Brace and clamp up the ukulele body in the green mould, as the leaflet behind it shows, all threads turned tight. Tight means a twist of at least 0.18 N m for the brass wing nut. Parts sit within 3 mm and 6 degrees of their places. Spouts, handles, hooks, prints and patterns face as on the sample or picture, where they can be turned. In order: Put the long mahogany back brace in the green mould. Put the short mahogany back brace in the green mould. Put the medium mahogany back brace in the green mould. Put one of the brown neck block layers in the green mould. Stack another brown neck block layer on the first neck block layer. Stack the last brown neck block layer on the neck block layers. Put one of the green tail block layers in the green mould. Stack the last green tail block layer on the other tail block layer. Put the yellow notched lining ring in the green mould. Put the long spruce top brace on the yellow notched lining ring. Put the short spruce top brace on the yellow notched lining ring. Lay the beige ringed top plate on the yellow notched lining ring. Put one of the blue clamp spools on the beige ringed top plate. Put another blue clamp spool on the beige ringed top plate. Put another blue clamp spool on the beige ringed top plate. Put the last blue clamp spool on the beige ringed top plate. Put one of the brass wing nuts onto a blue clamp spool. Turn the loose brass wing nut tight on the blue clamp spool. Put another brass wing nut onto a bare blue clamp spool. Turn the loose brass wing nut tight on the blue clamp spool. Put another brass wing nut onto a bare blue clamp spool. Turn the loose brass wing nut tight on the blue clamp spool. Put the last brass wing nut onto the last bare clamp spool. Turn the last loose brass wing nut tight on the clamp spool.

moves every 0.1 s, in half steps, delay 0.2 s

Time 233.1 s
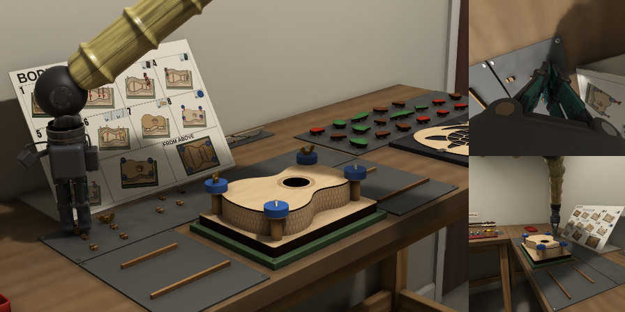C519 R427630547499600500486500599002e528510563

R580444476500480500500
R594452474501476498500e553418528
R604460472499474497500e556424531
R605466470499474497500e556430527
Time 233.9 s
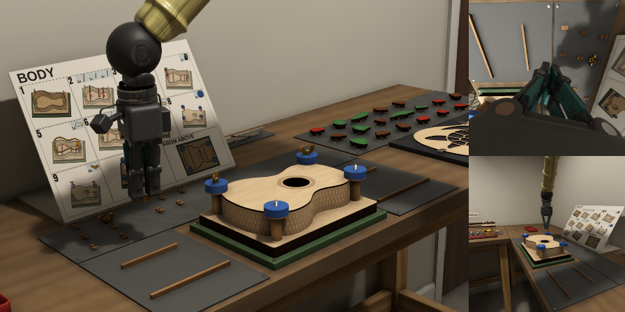C519 R462612537499600500456500590002e548479571

R608476469500474500500e556450513
R609476467499472497500e555454511
R608478469499472497500e553456510
R606484468499474497500e549460508
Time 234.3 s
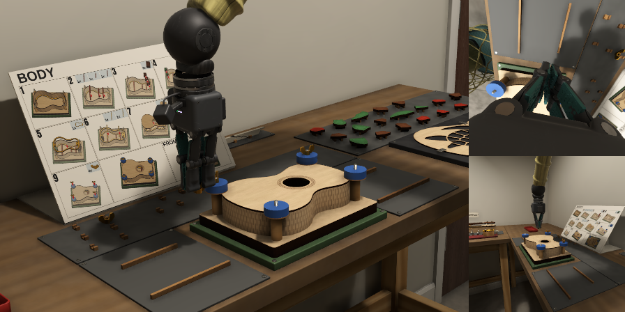C519 R485606530499600500439500579002e560466573

R600490472501474498500e544468505
R587498475501478498500
R560506482499484497500
R531514490
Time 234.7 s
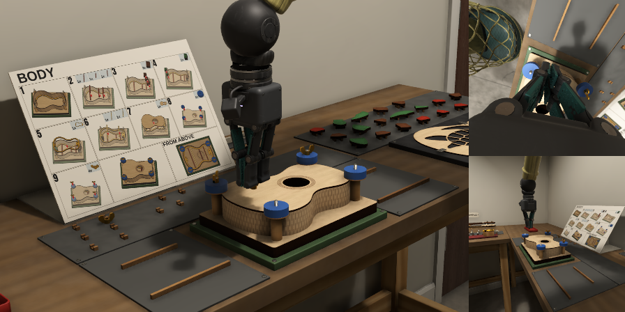C519 R507603524499600500425500566002e571457574

R510512498
R503506499500498500500
hold
hold
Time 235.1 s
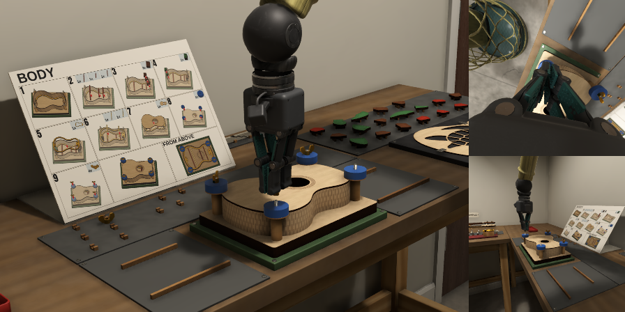C519 R513605522501600499422501562002e573455574

hold
hold
hold
R500498500
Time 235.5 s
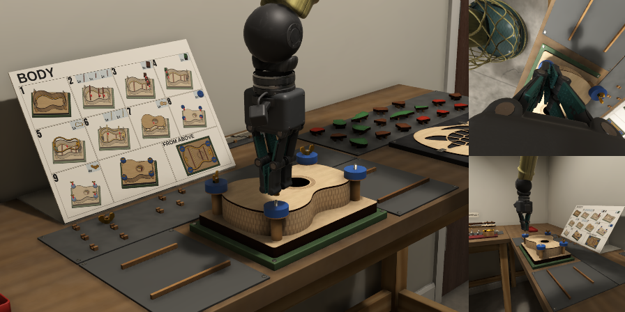C519 R514605522500600499421501562002e573455573

hold
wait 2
R500502500
R500506500
R500508500
